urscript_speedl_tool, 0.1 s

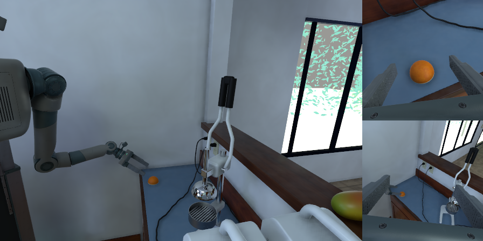R -420 -76 461, 53 36 76, 81 2 -58, 128. L -218 651 1133, 84 54 -2, -3 1 -100, 104. Camera 751, 1 27 96, 100 -3 0

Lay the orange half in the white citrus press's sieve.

speedl(in_tool([0.000, 0.000, 0.000, 0.00, 0.00, 0.00]), a=5) # right
rq_move(0) # right
speedl(in_tool([-0.009, 0.000, 0.005, 0.00, 0.00, 0.00]), a=5) # left
rq_move(47) # left
